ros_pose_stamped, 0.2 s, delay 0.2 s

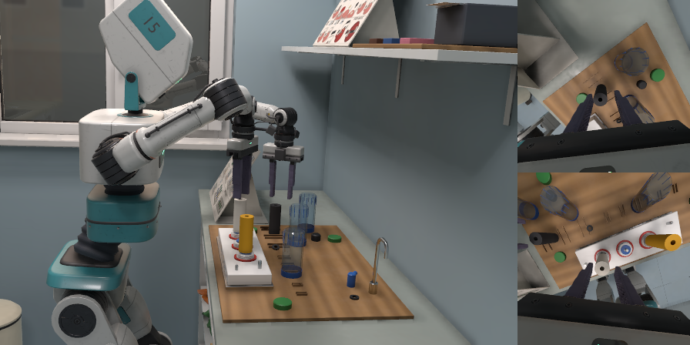R 380 14 195, 0 0 -100, -47 -88 0, 50. L 528 191 146, 0 0 -100, 90 -43 0, 50. Base. Camera 252 -1618 619, 11 97 -22, 99 -10 5
right_pose: {position: {x: 0.3803, y: 0.0145, z: 0.1951}, orientation: {x: -0.971, y: 0.240, z: -0.002, w: 0.001}}
right_gripper: {position: 0.0503}
left_pose: {position: {x: 0.5276, y: 0.1906, z: 0.1458}, orientation: {x: -0.845, y: -0.535, z: 0.000, w: 0.001}}
left_gripper: {position: 0.0500}
base: {forward: 0.0000, left: 0.0000, turn_left: 0.000}

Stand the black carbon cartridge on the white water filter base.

right_pose: {position: {x: 0.3957, y: -0.0569, z: 0.2385}, orientation: {x: -0.971, y: 0.240, z: -0.001, w: 0.000}}
left_pose: {position: {x: 0.5106, y: 0.1812, z: 0.1332}, orientation: {x: -0.845, y: -0.535, z: 0.000, w: 0.001}}
left_gripper: {position: 0.0530}
base: {forward: 0.0001, left: 0.0001, turn_left: 0.000}
